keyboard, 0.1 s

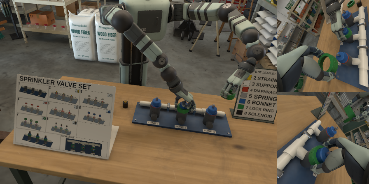R 247 618 744, -1 100 0, 96 1 -27, 55, tips 12 5 104, 20 72 105, 5 73 105, -8 34 55. L 427 508 722, 0 100 -1, 76 1 65, 54, tips 13 -6 105, 20 -73 105, 5 -72 105, -8 -35 51. Base. Camera 707, 3 58 81, 100 -4 0

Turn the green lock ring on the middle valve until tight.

R> a1 e1 x18 thumb 1 13 -3 index -1 -7 -1 middle 0 -6 -1 ring 0 0 -2 L> x15
